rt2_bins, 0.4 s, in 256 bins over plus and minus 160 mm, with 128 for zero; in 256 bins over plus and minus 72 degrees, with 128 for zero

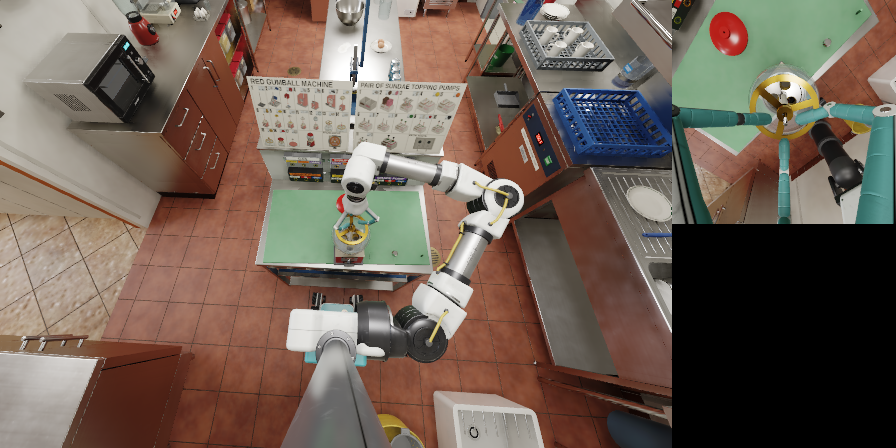R 380 -45 1246, -2 -1 -100, -97 -26 2, 36, tips 0 -25 167, 21 12 168, -21 13 168. Base. Camera 34 -4 2026, 40 3 -92, 6 -100 0

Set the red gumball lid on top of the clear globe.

0 198 134 100 132 133 149 189 128 124 129 132 130 128 125 130 128 128 128 128
